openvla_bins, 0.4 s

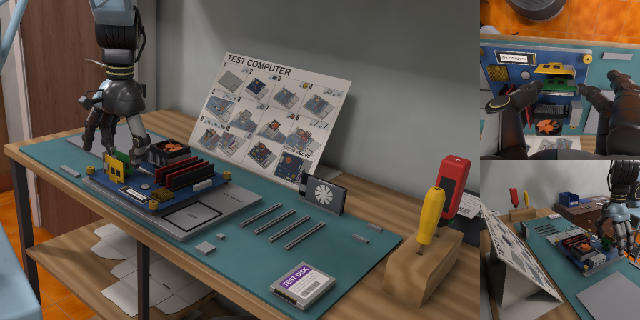R -269 -17 1066, -8 91 41, -76 -32 57, 60, tips 0 -44 175, 30 94 176, 0 40 178, -30 95 176. Base. Camera 514, 8 -92 -39

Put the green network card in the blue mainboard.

128 132 130 129 128 129 76 128 128 128 128 128 128 128 128 128 128 128 128 128 128 128
